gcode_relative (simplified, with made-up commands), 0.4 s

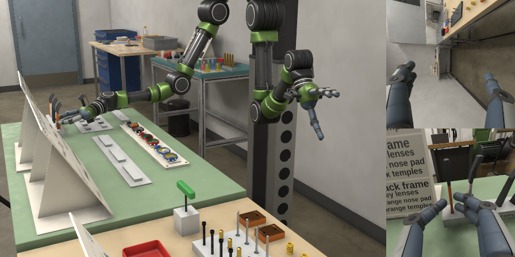R 839 -137 942, 97 -5 -23, -5 -100 0, 12, tips 0 -15 146, 12 14 147, -12 14 147. L 163 690 1087, 17 94 -31, -5 -31 -95, 126, tips 0 75 145, 12 -74 147, -12 -74 147. Base. Camera 1010 1641 1429, -38 -88 -30, -91 40 -2

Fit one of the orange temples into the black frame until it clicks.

T1 G91 G1 X0.0 Y0.0 Z0.0 A0.0 B0.0 C0.0 S2.8
T1 M100 (thumb) 0.0 5.1 -0.1
T1 M100 (index) 0.0 -5.3 -0.1
T1 M100 (middle) 0.0 -5.3 -0.1
